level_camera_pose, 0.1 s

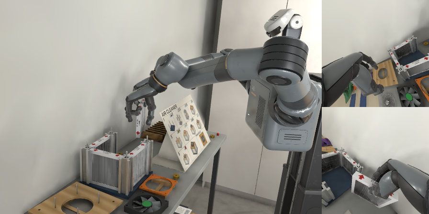R -71 412 1394, -1 97 -26, -100 1 7, 16, tips 17 27 124, 25 59 125, 6 60 124, -14 58 121. L -54 343 965, 0 100 1, 98 0 -20, 31, tips 17 -13 124, 26 -79 125, 6 -43 74, -13 -40 67. Base. Camera 697, 2 29 96, 100 -6 0
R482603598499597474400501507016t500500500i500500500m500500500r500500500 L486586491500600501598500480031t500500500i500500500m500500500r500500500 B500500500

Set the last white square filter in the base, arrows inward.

R481601592502597474400500490001t501513497i499492497m500499499r500497499
